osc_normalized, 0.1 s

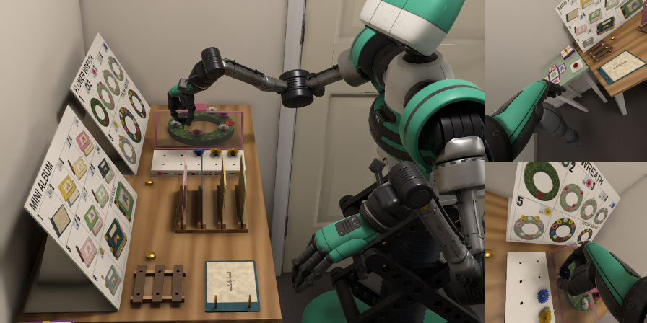R 592 -282 129, -5 -5 -100, 74 -67 0, 15, tips 15 26 124, 15 68 125, 7 44 64, -10 41 58, -21 40 52. L 360 473 206, 0 0 -100, -100 0 0, 96, tips 15 12 123, 21 -106 124, 4 -106 125, -13 -107 122, -28 -104 102. Base. Camera 630 1263 924, -12 -85 -52, -99 12 3

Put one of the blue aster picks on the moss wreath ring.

[-0.030, -0.128, 0.074, -0.004, -0.002, -0.022, 1.00, 0.000, 0.000, 0.000, 0.000, 0.000, 0.000, 0.000, 0.000, 0.000, 0.000, 0.000, 0.000, 0.000, 0.000, 0.000, 0.000, 0.000, 0.000, 0.000, 0.000, 0.000, -1.00, 0.000, 0.000, 0.000, 0.000, 0.000, 0.000, 0.000, 0.000, 0.000, 0.000, 0.000, 0.000, 0.000, 0.000, 0.000, 0.000, 0.000, 0.000]
